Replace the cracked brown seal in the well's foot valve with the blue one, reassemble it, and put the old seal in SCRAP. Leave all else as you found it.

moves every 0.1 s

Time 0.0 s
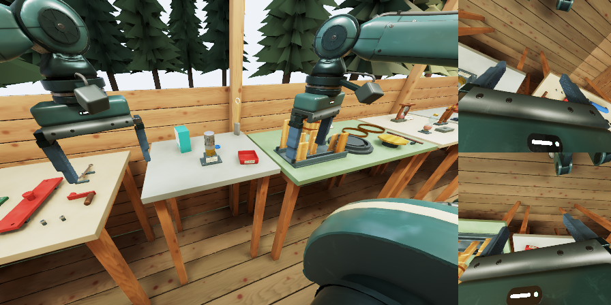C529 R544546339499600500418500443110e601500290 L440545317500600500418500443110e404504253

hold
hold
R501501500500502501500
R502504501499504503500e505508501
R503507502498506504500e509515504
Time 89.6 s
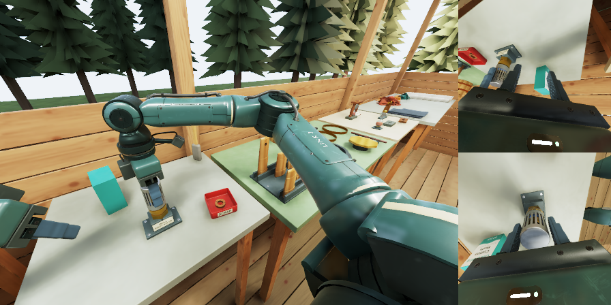C529 R449576329500600500571500430053e523525341 L423563296500588548400500499053e374519213

R500500500500444500500
R500499500500444501500
R500500500500443500500e501507502
R500501500500443500500
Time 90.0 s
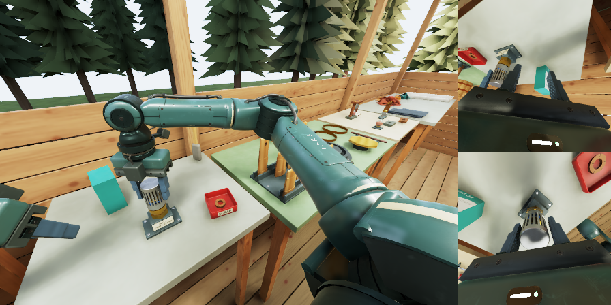C529 R449576329500600500600500506053e523527342 L422563296500588548400500499053e374519212

R499500500500443500500e500505501
R500500500500444500500
R500500500500444500500e501504501
R500500500500444500500
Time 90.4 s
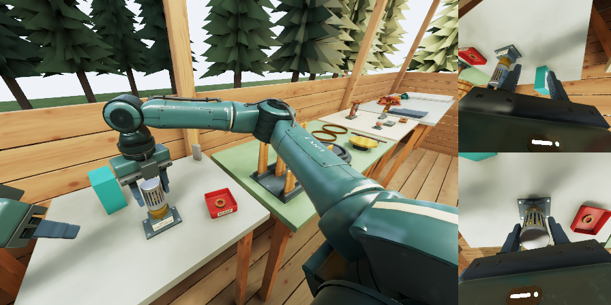C529 R449576329500600500563500578053e522529342 L422563296500588548400500499053e374519213

R500500500500443500500
R500500500500447500500e499502500
R500500500500467500500
R500500500500488501500
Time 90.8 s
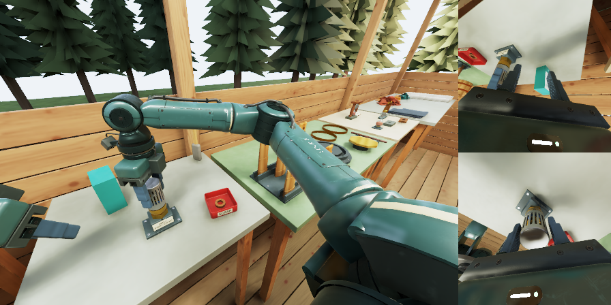C529 R449576329500600500507500600053e522530342 L423563296500588548400500499053e374519213

hold
R500500500500500500482
hold
hold
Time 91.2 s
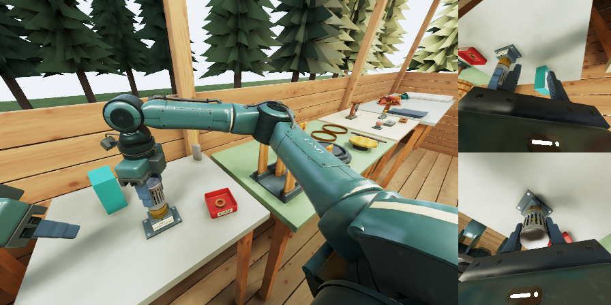C529 R449576329500600500506500600045e522531342 L422563296500588548400500499053e374519213

hold
hold
hold
R500500501500523500500
R500500501500547500500
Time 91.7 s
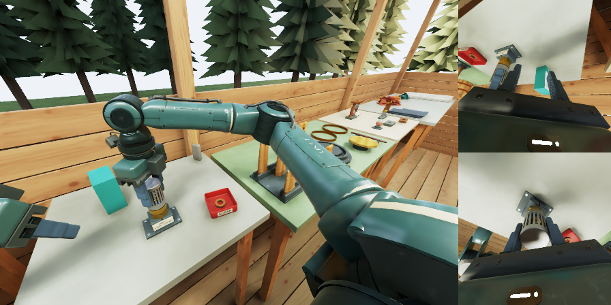C529 R449576329500600500529500596045e522531342 L422563296500588548400500499053e374519213

R500500500500556500500e500494499
R500500500500556500500
R500500500500556500500
R500500500500557500500e500495499
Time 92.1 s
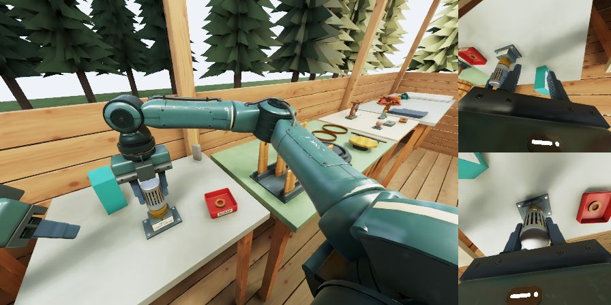C529 R449576329500600500585500552045e523529342 L423563296500588548400500499053e374519213

R500500500500557500500
R500500500500556500500e501494499
R500500500500556500500
R500500500500557500500e501492498
